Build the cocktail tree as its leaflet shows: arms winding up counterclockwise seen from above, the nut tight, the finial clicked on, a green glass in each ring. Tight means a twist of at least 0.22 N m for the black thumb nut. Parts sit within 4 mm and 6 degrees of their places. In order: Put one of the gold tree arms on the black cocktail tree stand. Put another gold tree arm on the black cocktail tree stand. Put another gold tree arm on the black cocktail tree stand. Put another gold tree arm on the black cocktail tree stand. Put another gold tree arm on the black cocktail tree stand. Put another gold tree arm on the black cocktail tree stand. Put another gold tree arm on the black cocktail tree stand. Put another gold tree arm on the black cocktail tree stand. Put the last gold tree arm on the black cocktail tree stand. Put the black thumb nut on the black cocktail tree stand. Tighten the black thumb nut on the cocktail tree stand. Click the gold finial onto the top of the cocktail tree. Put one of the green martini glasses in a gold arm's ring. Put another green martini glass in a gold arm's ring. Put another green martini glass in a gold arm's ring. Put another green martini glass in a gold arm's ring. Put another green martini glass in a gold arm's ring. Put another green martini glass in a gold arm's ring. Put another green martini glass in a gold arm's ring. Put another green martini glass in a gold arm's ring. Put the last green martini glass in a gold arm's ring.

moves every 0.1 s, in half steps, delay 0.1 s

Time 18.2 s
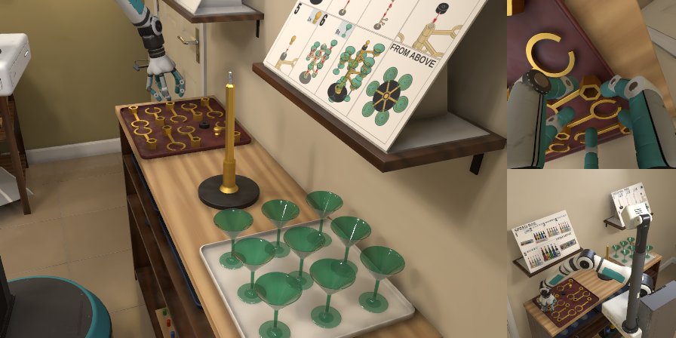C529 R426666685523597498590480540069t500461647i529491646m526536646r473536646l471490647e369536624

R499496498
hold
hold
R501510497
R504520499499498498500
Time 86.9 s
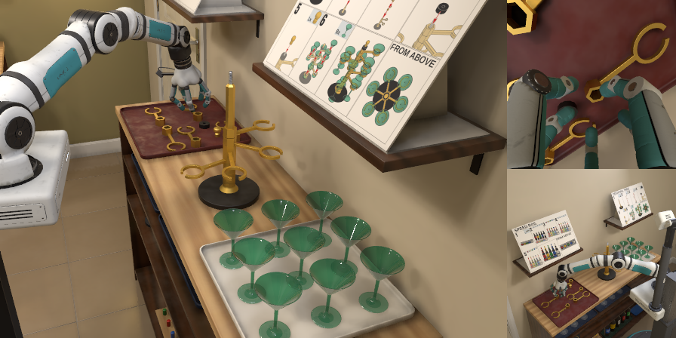C529 R452665660516597517591479535069t500461647i529491647m526536646r474536647l471490647e403578556

R519502506
hold
hold
hold
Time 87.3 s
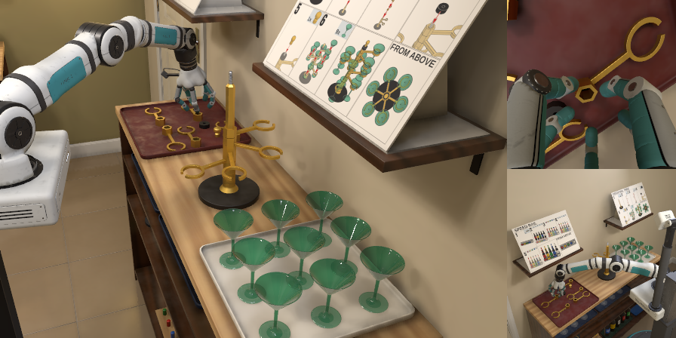C529 R455666662515597518591479535069t500461647i529491647m526536646r474536647l471490647e406586558

R501510497500498500500
R504522499
R506528498
R506526498
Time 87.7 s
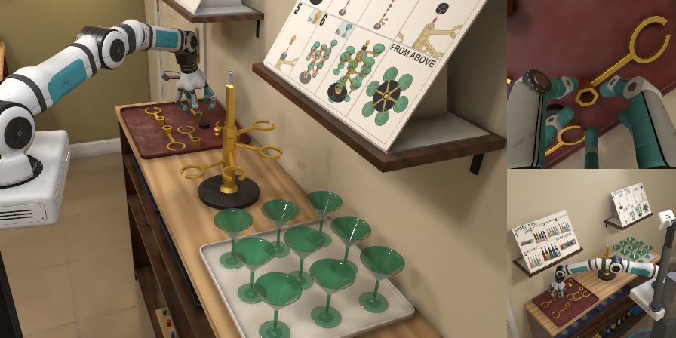C529 R456669662515597518591479536069t500461647i529491647m526536646r474536647l471490647e406588558

R504522499
R501518497
R501508497
hold
